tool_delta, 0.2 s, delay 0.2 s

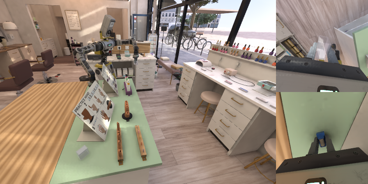R -499 683 1174, 0 100 0, 83 0 56, 23. L -25 515 1792, 0 100 0, -48 0 -88, 33. Base. Camera 696, 1 51 86, 100 -2 0

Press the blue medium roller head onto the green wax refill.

R500500460500500500490 L500500500500500500467 B500500500
